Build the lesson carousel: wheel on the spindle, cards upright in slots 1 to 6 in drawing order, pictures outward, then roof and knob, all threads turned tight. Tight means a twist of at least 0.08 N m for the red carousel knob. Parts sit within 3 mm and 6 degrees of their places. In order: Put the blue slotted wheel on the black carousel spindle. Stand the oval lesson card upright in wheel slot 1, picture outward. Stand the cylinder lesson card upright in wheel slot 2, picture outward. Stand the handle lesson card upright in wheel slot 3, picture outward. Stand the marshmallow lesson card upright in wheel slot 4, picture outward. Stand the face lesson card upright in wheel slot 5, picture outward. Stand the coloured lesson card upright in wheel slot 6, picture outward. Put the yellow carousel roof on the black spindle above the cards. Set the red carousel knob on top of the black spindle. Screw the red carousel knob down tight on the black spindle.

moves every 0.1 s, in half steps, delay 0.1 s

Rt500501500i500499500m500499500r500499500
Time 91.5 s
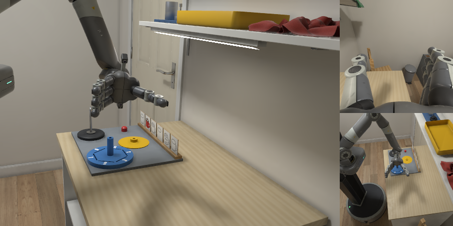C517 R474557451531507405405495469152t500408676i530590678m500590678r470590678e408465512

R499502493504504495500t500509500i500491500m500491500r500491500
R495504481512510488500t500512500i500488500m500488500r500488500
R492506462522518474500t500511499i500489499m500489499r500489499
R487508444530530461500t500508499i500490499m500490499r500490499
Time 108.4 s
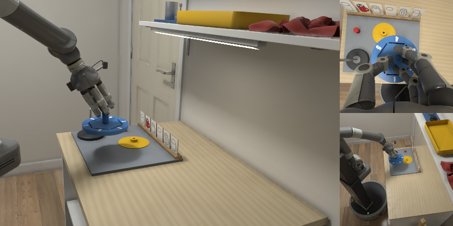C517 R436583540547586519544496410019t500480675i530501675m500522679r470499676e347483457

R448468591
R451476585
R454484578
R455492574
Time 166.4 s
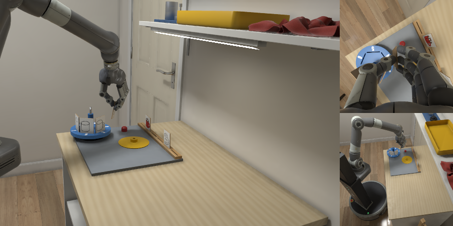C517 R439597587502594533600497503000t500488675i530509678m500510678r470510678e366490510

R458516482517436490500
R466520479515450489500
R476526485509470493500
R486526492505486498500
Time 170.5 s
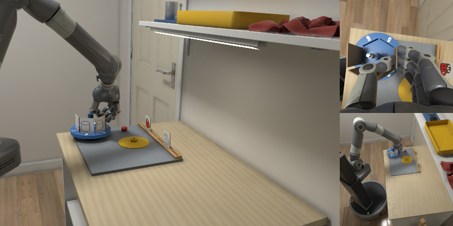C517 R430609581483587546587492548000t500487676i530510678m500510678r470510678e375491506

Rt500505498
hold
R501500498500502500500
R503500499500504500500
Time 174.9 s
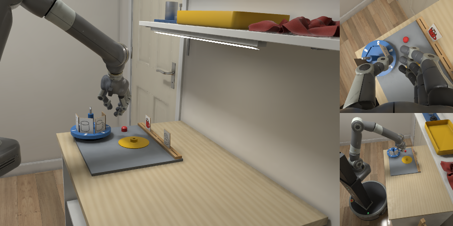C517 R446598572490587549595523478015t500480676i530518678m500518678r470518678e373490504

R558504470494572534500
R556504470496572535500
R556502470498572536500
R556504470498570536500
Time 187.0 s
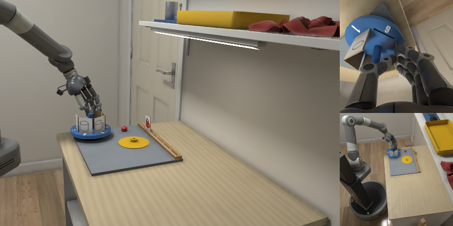C517 R414609592547588503510491599000t500488676i530508678m500511678r470512678e337496519

Rt500505498r500496499
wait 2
Rt500503499i500499500m500498500r500499500
Rt500500501i500501500m500501500r500500501
Rt500498500i500502500m500502500r500502500
Rt500497500i500503500m500503500r500503500
Rt500496500i500504500m500504500r500504500
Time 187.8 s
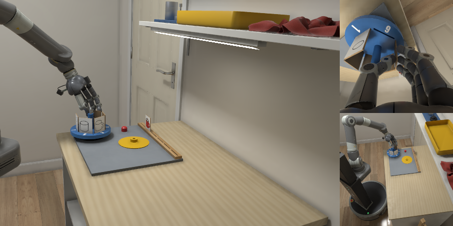C517 R414609592547588503510491599002t500487677i530509678m500512679r470512679e337496519

Rt500493500i500508500m500506500r500506500
Rt500495499m500504499r500504499
Rr500502499
Rt500499499i500502500
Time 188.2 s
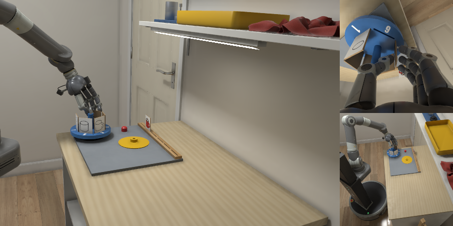C517 R414609592547588503510491599013t500481676i530516678m500517678r470517678e337496519

hold
hold
hold
hold
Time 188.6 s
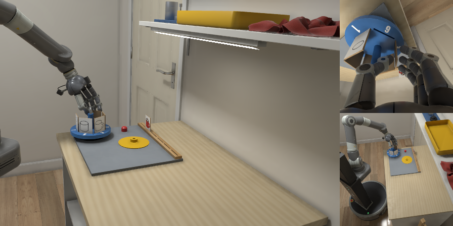C517 R414609592547588503510491599014t500481676i530517678m500517678r470517678e337496519

R500478500
R500454500
R500434500
R504424500497498501500t500499500i500501500m500501500r500501500
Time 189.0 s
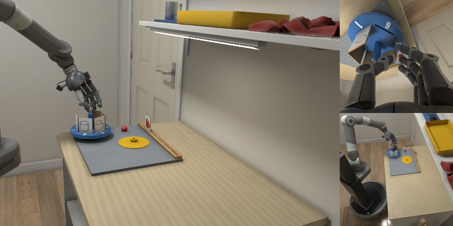C517 R414598592547588503510491599014t500481676i530517678m500517678r470517678e338493514

R521432502485482500500
R539448506472464499500
R553472509463452500500
R561490509457444499500
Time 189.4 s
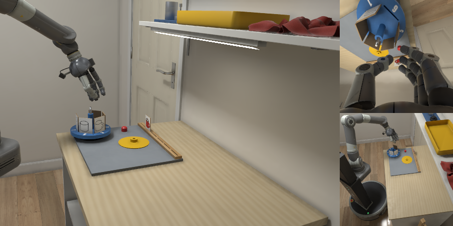C517 R422589593546589498485510598015t500480676i530518678m500518678r470518678e344492514

R566504508454438502500
R566514508453436504500
R568518509452434506500
R568520509451434507500
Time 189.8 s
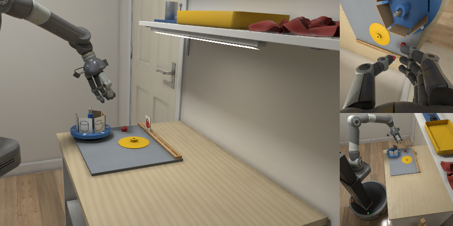C517 R438591594547588487437543564015t500480676i530518678m500518678r470518678e352498525

R570520510452434510500
R570518510451432512500e546538546
R568518509451432514500
R568520509453434515500
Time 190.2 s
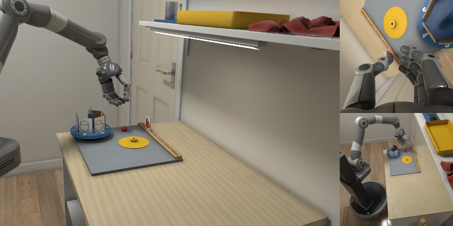C517 R454596596546586478413548506015t500480676i530518678m500518678r470518678e363506535

R570520508452434516500
R570522510453434519500
R570526515460446518500
R572532520470460513500
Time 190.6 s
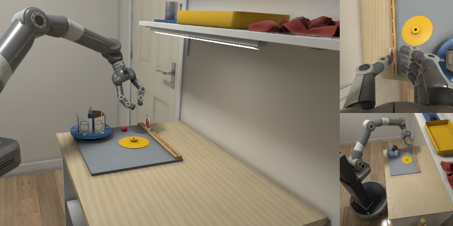C517 R470601598545584470416528454015t500480676i530518678m500518678r470518678e377518543

R559532521483476508500e559554521
R540526517495490502500e551536507
R524512510e533518499
Re512504498
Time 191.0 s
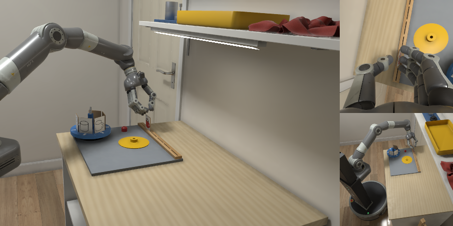C517 R478606602545583469419524446015t500480676i530518678m500518678r470518678e388528546

R499500502501500498500
hold
Rt500501500i500499500m500499500r500499500
R501514498t500503499i500498499
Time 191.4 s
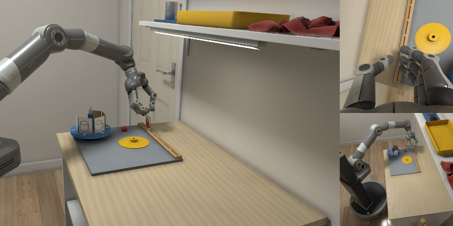C517 R478606602546583469419524446015t500480676i530518678m500518678r470518678e388528546

R500534500t500501500i500499500
R500544500t500505500i500495500m500496500r500495500
R500544500m500496500
R498528499t500505500i500495500m500496500r500495500
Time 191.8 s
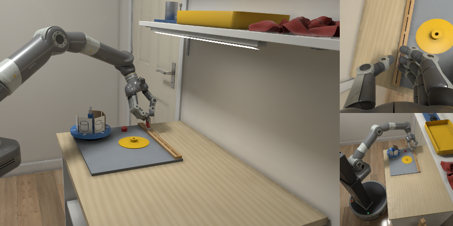C517 R478615602546583468419524446009t500484676i530514678m500515678r470514678e389530547

R500510500t500505500i500495500m500495500r500495500
Rt500505500i500495500r500495500
Rt500499500i500498500m500495500r500498500
Rt500499500i500500499m500495500r500500499
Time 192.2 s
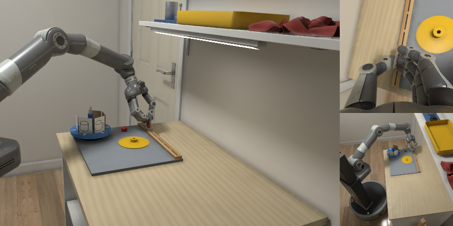C517 R478616602546583469419524446002t500486676i530511679m500511678r470511679e389530547

Rt500504499i500497499m500499500r500498499
Rt500508497i500496499m500500499r500497499
R500486500t500509497i500496499m500499499r500496499
R500466500
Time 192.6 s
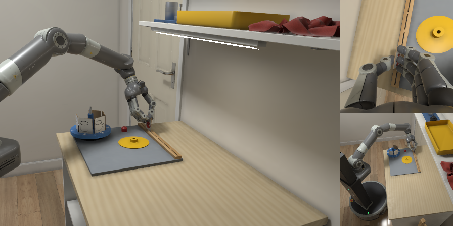C517 R478614602546583469419524446001t500487676i530510678m500511678r470511678e389530547

R492452494502502501500
R477448488505508504500m500497499r500495499
R451450477509518508500t500505498
R425456468512528512500
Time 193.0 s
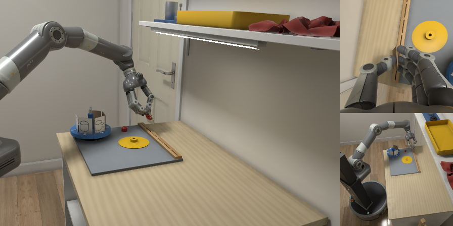C517 R470603598539587469414524456000t500488676i530510678m500511678r470510679e386522543

R406464475513534514500
R397474493514538517500
R393484511512540518500
R392490524508538517500
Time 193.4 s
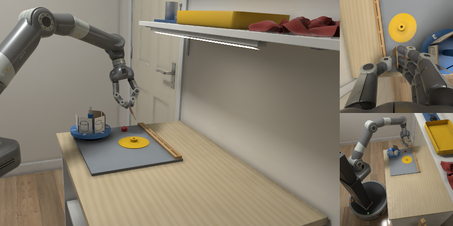C517 R447597598521593471403516484000t500488676i530510678m500511678r470510679e380513537

R391494532506538516500
R393494533506540518500
R392494528505540519500
R393496522503540519500
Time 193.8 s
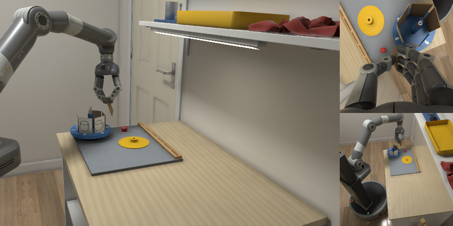C517 R422596604500596472401505514000t500488676i530510678m500511678r470510679e376512538

R392496504501538518500
R391498484498538519500
R415502455496542520500
R446508427493546521500e490458457
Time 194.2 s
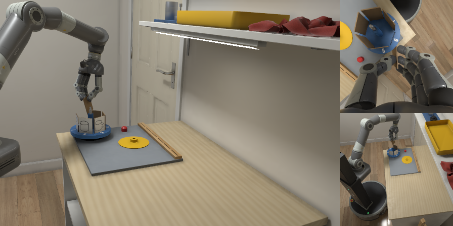C517 R402596600482595473408494540000t500488676i530510678m500511678r470510679e371506533

R490516426491542520500
R530526445490536518500
R539534469492526514500
R523530486497512507500
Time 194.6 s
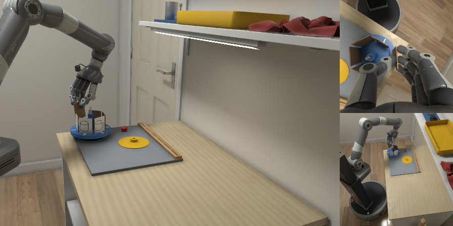C517 R405602588463590476424486564000t500488676i530510678m500511678r470510679e375504530

R505518493499504502500
hold
R503502499
hold
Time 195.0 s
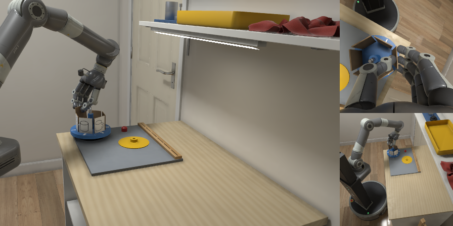C517 R405603587463590476425486565000t500488676i530510678m500511678r470510679e376505530

hold
R503506499501502503500
R508512497503502503500
R508512497503502503500
hold
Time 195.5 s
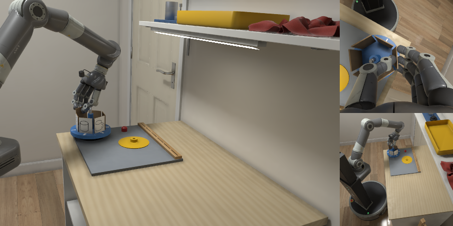C517 R406605587461589477426484565000t500488676i530510678m500511678r470510679e378505530

Rt500504498i500496498r500495497
hold
hold
R498500499
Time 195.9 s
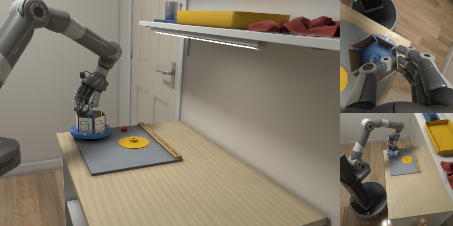C517 R407605587460589478426483565000t500487676i530509678m500510678r470509678e378505530

Rr500497499
R498498499
hold
hold
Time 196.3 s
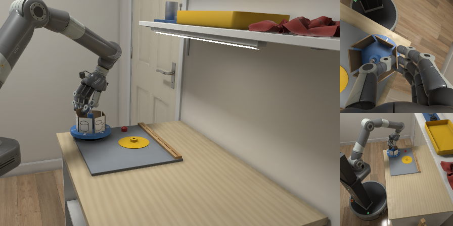C517 R406605587460589478426483565000t500487676i530509678m500510678r470509678e378505530

R498500499500498500500
R497500501497496501500
R499500502
hold
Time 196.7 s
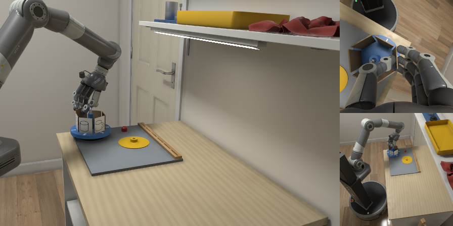C517 R406605587460589476425484564000t500487676i530509678m500510678r470509678e378506531

hold
hold
R500500500
R500504500500502500500
R501508498
